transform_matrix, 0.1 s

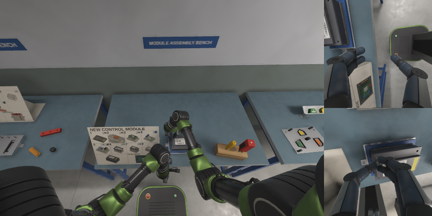R 482 -87 89, -7 -18 -98, 0 -98 18, 0, tips 0 -8 145, 12 7 147, -12 3 146. L 262 -43 107, 18 -26 -95, -96 17 -23, 58, tips 0 38 145, 12 -37 147, -12 -37 146. Base. Camera 105 -2 968, 58 -1 -82, -2 -100 0
right matrix: 0.998 0.002 -0.066 0.482 -0.010 -0.984 -0.179 -0.087 -0.065 0.179 -0.982 0.089; gripper: 0.000; thumb: 0.000 -0.008 0.145; index: 0.012 0.007 0.147; middle: -0.012 0.003 0.146
left matrix: -0.218 -0.959 0.183 0.262 -0.952 0.167 -0.259 -0.043 0.217 -0.230 -0.949 0.107; gripper: 0.058; thumb: 0.000 0.038 0.145; index: 0.012 -0.037 0.147; middle: -0.012 -0.037 0.146
base: 0.000 0.000 0.000

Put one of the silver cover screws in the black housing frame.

right gripper: 0.003; thumb: 0.000 -0.012 0.145; index: 0.012 0.011 0.147; middle: -0.012 0.008 0.146
left matrix: -0.218 -0.959 0.183 0.262 -0.952 0.167 -0.258 -0.043 0.217 -0.230 -0.949 0.107; index: 0.012 -0.038 0.147; middle: -0.012 -0.038 0.146
